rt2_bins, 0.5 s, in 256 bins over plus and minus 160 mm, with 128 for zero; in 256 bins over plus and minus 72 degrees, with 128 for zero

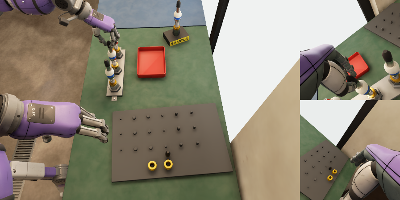R 417 -46 381, 0 0 -100, 100 0 0, 96, tips 15 -12 123, 21 106 124, 4 106 125, -13 107 122. L 488 405 188, 1 0 -100, -97 22 -1, 10, tips 14 -34 124, 24 -58 125, 6 -60 125, -10 -40 59. Base. Camera 558 -250 806, 6 51 -86, 98 -18 -4

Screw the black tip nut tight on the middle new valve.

0 128 128 128 128 128 128 0 128 128 128 128 128 128 128 128 128 128 128 128 128 128 128 128 128 130 255 127 136 131 129 125 129 128 124 130 128 127 127 128 128 128
